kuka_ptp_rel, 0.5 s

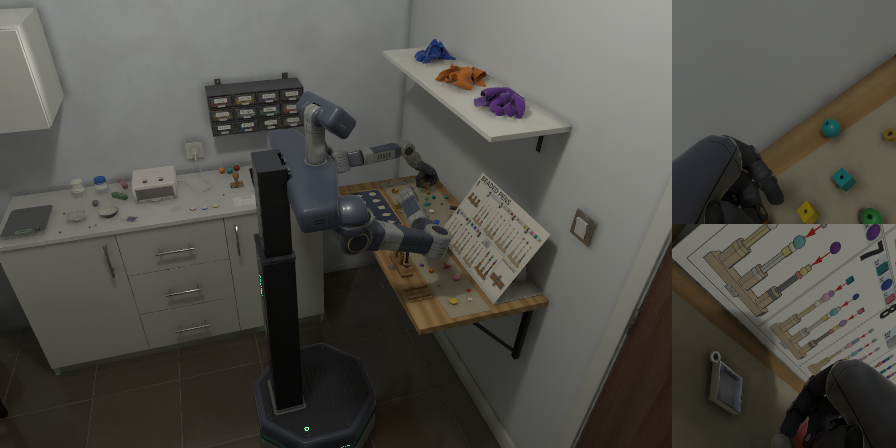R joints -6 71 -90 73 37 -114 84, 479 -17 883, -16 -44 -88, 94 -34 0, 2, tips 18 33 106, 18 57 108, 6 44 69, -10 41 61, -21 40 56. L joints 53 68 -69 54 62 -56 -2, 648 433 892, 0 0 -100, -100 -3 0, 11, tips 17 -28 107, 17 -66 108, 6 -43 74, -10 -40 66, -21 -39 59. Torso joints 573. Base. Camera -297 -1358 2062, 23 79 -57, 96 -28 0

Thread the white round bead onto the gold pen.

R: PTP_REL {A1 -0.28, A2 -1.50, A3 -0.68, A4 -1.19, A5 -1.02, A6 1.44, A7 0.46}
R: GRIP(0.6)
